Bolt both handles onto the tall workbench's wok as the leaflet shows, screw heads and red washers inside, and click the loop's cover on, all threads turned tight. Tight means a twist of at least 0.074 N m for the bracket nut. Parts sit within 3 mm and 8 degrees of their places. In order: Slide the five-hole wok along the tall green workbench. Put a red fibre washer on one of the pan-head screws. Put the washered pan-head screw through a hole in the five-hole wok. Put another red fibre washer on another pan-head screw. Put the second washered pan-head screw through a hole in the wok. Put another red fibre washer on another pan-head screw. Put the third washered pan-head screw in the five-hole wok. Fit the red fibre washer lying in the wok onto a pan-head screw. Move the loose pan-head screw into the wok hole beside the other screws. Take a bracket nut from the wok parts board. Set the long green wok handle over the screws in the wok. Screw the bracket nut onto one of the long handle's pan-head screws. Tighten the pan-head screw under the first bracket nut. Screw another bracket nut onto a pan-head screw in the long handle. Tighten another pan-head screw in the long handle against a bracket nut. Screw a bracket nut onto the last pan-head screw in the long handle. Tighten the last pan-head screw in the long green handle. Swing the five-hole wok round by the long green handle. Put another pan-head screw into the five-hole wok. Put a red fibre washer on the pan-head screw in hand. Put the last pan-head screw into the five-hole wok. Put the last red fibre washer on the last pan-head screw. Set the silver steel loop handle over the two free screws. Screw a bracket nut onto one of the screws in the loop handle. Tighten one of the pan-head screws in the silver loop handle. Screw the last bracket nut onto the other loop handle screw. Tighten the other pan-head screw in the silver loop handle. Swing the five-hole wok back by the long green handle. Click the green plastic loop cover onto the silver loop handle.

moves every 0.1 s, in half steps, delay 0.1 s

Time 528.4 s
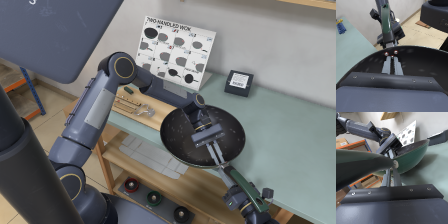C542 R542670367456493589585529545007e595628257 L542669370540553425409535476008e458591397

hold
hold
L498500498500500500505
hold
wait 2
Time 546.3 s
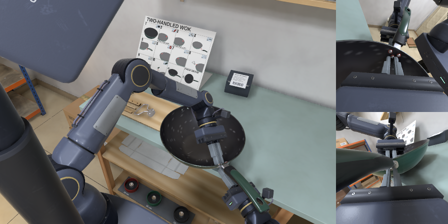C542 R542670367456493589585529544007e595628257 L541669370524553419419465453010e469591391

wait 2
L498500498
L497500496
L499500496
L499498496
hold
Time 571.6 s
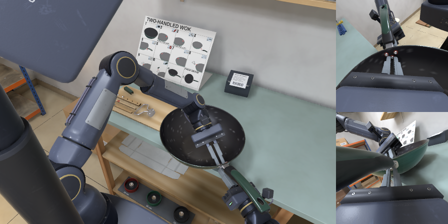C542 R542670367456493589585529544007e595628257 L542669370540553425409535477010e460589396

hold
L497500496497498507500
L494500499484486537500
L492500499472472572496
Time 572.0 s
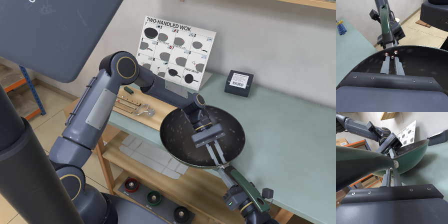C542 R542670367456493589585529544007e595628257 L543669370540553425409534476013e460589395

L492498499466464592500
L491496497465464588500
L492498499476476559500
hold
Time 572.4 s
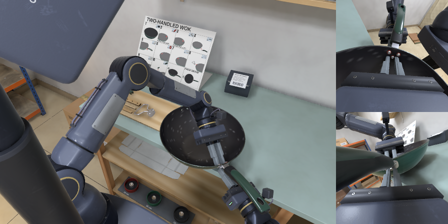C542 R542670367456493589585529545007e595628257 L541669370526554420414475455010e469589390

hold
hold
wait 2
L500500498
L499500496
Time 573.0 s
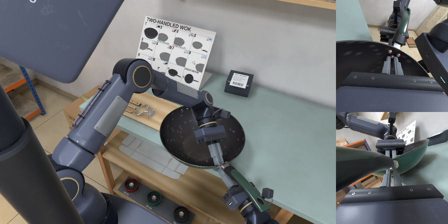C542 R542670367456493589585529544007e595628257 L541669370524553419419465453009e471590390

hold
R496496501 L499500496
hold
L499500496500500500497
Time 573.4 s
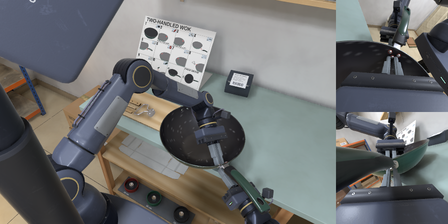C542 R542670367456493589585529544007e595628257 L541669370524553419419465453009e471590390

hold
hold
hold
L499500496503502493500
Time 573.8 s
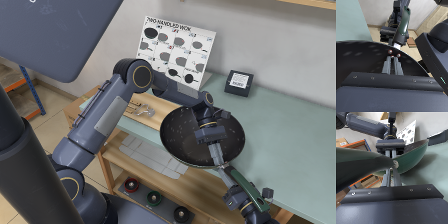C542 R542670367456493589585529544007e595628257 L541669370524553419419465453008e471590390

L502500498516514463500
L504502497528528428500
L506500497536536408500
L506500497535536412500
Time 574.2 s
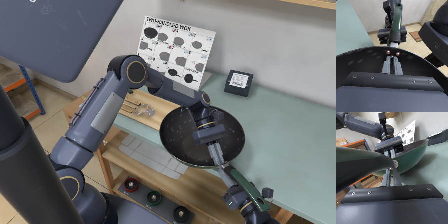C542 R542670367456493589585529544007e595628257 L542669370532555423408500462008e467589391

L504500497524524443500
L499500496510510476500
L499500496
hold
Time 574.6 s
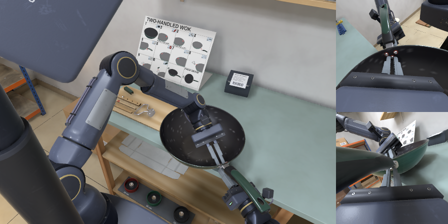C542 R542670367456493589585529544007e595628257 L543669370540554426409535477008e460589395

L499500496500500500505
hold
R496498501
hold
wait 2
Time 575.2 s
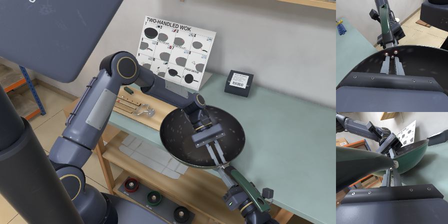C542 R542670367456493589585529544007e595628257 L543669370540554425409535477013e460589395

L497500496497498507500
L493500497484486537500
L492498499472472570496
L492496499463464590500
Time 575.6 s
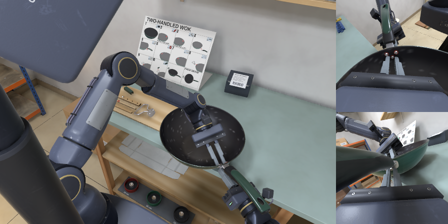C542 R542670367456493589585529545007e595628257 L542669370537554425407526473013e462589394

L492498499465464588500
L492498499478476559500
L496498499
hold
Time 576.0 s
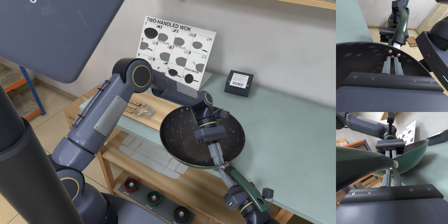C542 R542670367456493589585529544007e595628257 L541669370524554419418466453008e471590390

hold
hold
L498500498500500500500
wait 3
L499500496
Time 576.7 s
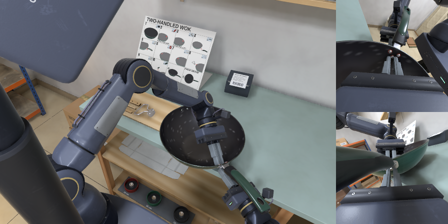C542 R542670367456493589585529544007e595628257 L541669370524554419419465453008e471590390

hold
R496496501 L501500494
hold
L499500496500500500497
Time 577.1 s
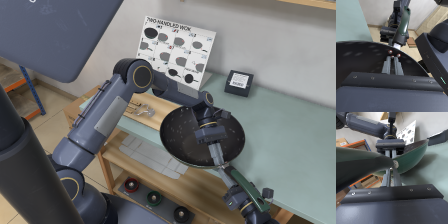C542 R542670367456493589585529544007e595628257 L541669370524554419419465453009e471590389

hold
hold
hold
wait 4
L499500496503502493500
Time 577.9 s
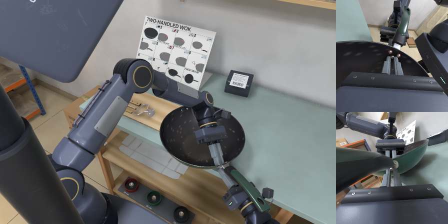C542 R542670367456493589585529544007e595628257 L541669370524554419419465453008e471590389

L501502496516514463500
L504502497528528428500
L504500497536536408500
L504500497537536410500
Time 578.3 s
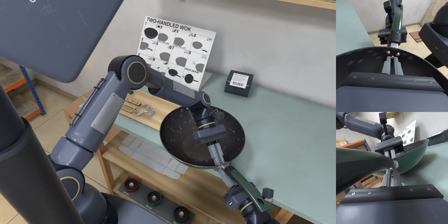C542 R542670367456493589585529544007e595628257 L542669370532555423408499461008e467589391

L504500497524524441500
hold
L499500496
L499500496502502500500
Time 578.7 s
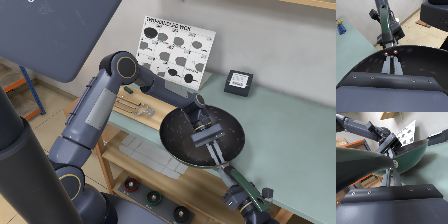C542 R542670367456493589585529544007e595628257 L543669370540553425409535476008e460589395

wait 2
L499500496500500500505
hold
R496498501
hold
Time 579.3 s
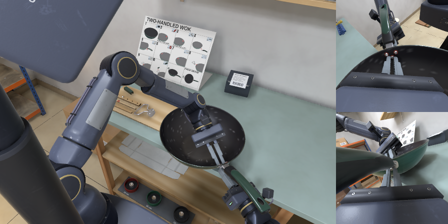C542 R542670367456493589585529544007e595628257 L543669370539554425409535477008e461589395

L497500496497496507500
L494498499484484537500
L490498502472472570496
L492498501465464588500
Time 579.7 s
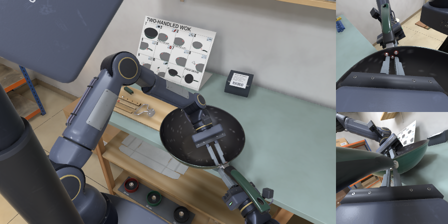C542 R542670367456493589585529545007e595628257 L542669370537554425407525472013e462589394

L492498499465464588500
L493496497478478559500
L496498499
L498498500498498502500
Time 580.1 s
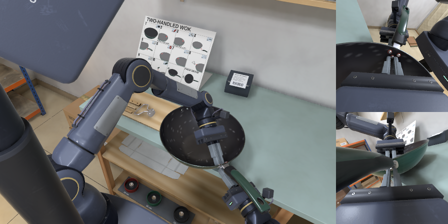C542 R542670367456493589585529544007e595628257 L541669370524554419418466453009e471590389

hold
hold
hold
hold
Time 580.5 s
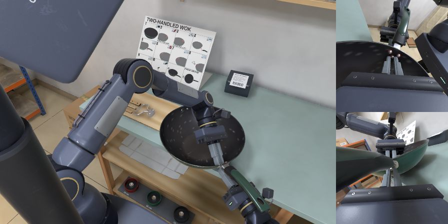C542 R542670367456493589585529544007e595628257 L541669370524553419419465453009e471590389

L498500498
L499502496
R494496503 L501502492
R493494507 L502504489
L502502487
L502502487500500500497
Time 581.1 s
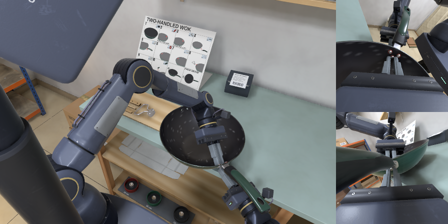C542 R542670367456493589585529544007e595628257 L541669370524554419419465453009e471590389

hold
hold
L502502487500500500504
hold
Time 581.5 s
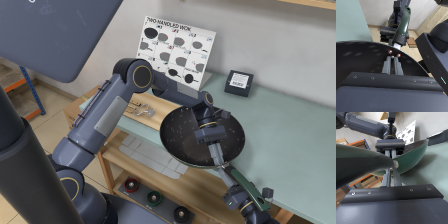C542 R542670367456493589585529544007e595628257 L541669370524554419419465452008e471590389

hold
L502504489501504494500
L504504489514516463500
L506504491528528428500
L506502491536536408500
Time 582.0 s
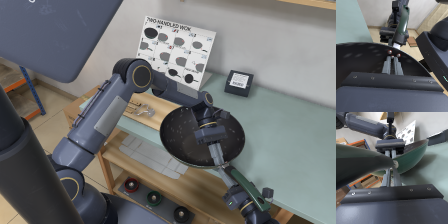C542 R542670367456493589585529544007e595628257 L542669370526554420415474455008e470590390

L506502491537536410500
L504502489524524443500
hold
hold
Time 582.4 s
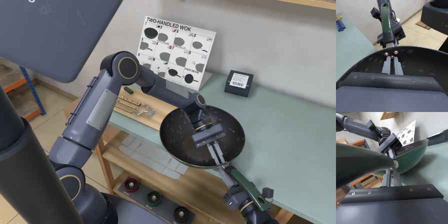C542 R542670367456493589585529544007e595628257 L543669370540554426409533475008e461589395

hold
R494496503 L502502487500502500510
R496496499 L500502488497500507505
L497500494484486537500
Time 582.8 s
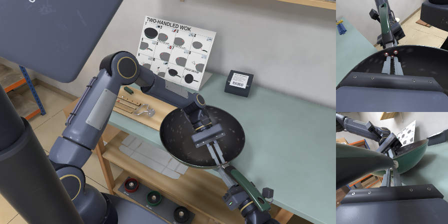C542 R542670367456493589585529544007e595628257 L543669370540554426409535477008e461589395

L492498499472472570500
L492498499463464590500
R496498501 L490498500465464590493
L492498499478478557500
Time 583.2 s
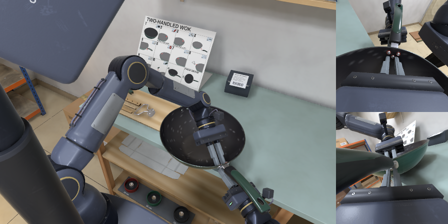C542 R542670367456493589585529544007e595628257 L542669370528554421411483457009e467589391

L496496499492490522500
L498498498499498504500
hold
hold
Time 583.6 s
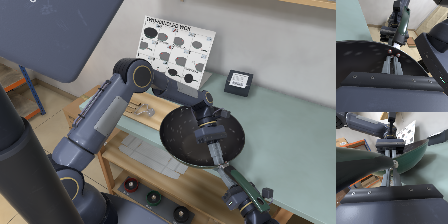C542 R542670367456493589585529544007e595628257 L541669370524554419419464453008e471590389

hold
L498500498
L499500496
R495496505 L501502492
R493494507 L502504487
R493494507
R493494507 L502504489500500500497
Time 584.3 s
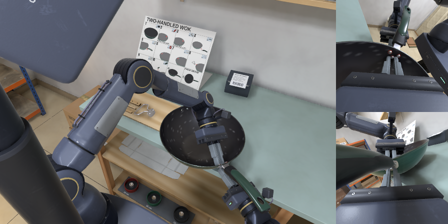C542 R542670367456493589585529544007e595628257 L541669370524554419419465453009e471590389

hold
hold
hold
L502504489503502493500
L504504491516514463500
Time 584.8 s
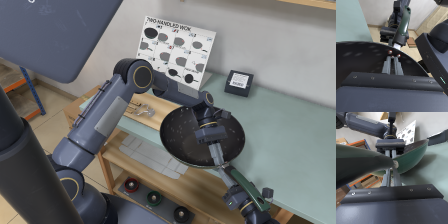C542 R542670367456493589585529544007e595628257 L541669370524554419419465453008e471590389

L504504491528528428500
L506504491535536410500
L506502491535536412500
L504502489526524440500
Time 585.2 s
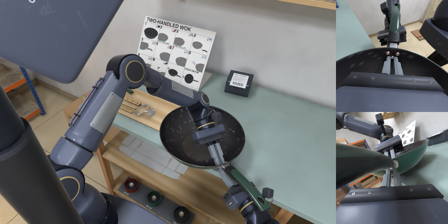C542 R542670367456493589585529544007e595628257 L542669370534555423407508464008e465588392

hold
hold
L502504487500502500500
hold
L502504487500502500505
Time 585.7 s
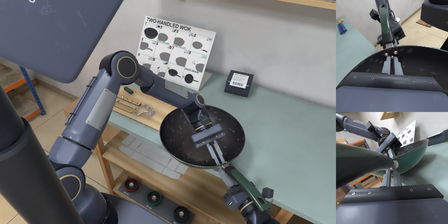C542 R542670367456493589585529544007e595628257 L543669370540554426409535476008e460588395

R494496503
R496496499 L500502490497498507500
L495500495484486537500
L492498499472472570500
R496498501 L491496504465464590496
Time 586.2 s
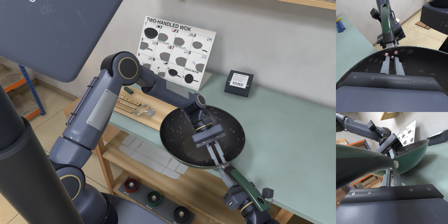C542 R542670367456493589585529544007e595628257 L542669370537554425407525472013e462588394

L490496502465466588500
L492496499478478559500
L496500499492490524500
hold
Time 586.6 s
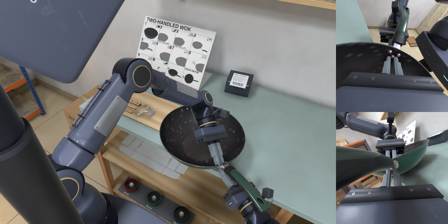C542 R542670367456493589585529544007e595628257 L541669370524554419418467454008e471590389

hold
hold
hold
L498498498
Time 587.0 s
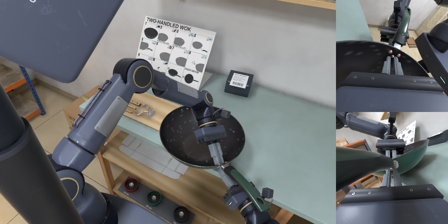C542 R542670367456493589585529544007e595628257 L541669370524554419419465453008e471590389

hold
hold
hold
L498500498
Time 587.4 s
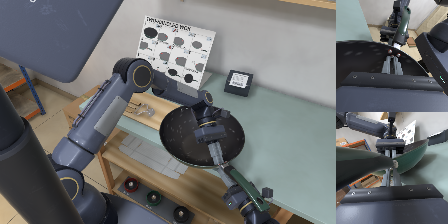C542 R542670367456493589585529544007e595628257 L541669370524554419419465453008e471590389

L499500496
R496496503 L501502492
R493494507 L502502487
R493494507
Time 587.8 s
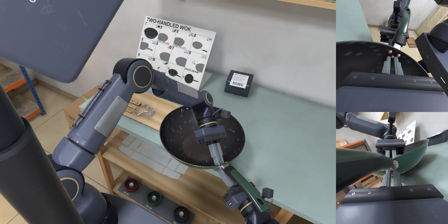C542 R542670367456493589585529544007e595628257 L541669370524554419419465453009e471590389

L500502490498500500497
hold
hold
hold
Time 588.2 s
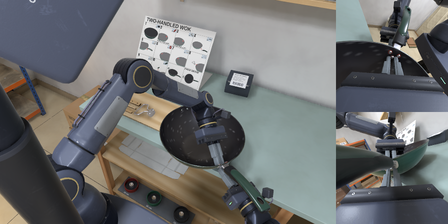C542 R542670367456493589585529544007e595628257 L541669370524553419419465452009e471590389

hold
hold
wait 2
L502502489503504493500
L503502491516516463500
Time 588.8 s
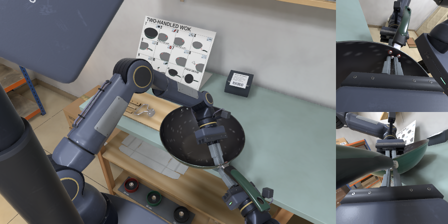C542 R542670367456493589585529544007e595628257 L541669370524553419419465452008e471590389

L504504491528528428500
L506502491537536410500
L506502491535536412500
L504500491524526443500
